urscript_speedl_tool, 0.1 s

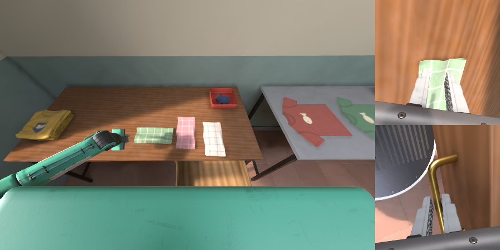R 149 845 -75, 1 90 44, 0 -44 90, 14. L -366 674 376, 0 85 52, 0 -52 85, 22. Base. Head 0 54. Camera 1538, 0 82 58, 100 0 0

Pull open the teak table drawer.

speedl(in_tool([0.001, 0.053, 0.023, -0.04, -0.02, -0.02]), a=5) # right
rq_move(234) # right
speedl(in_tool([0.000, -0.002, -0.004, 0.00, 0.00, 0.00]), a=5) # left
rq_move(204) # left
set_base([0.000, 0.000, 0.00])
set_head([0.00, 0.00])
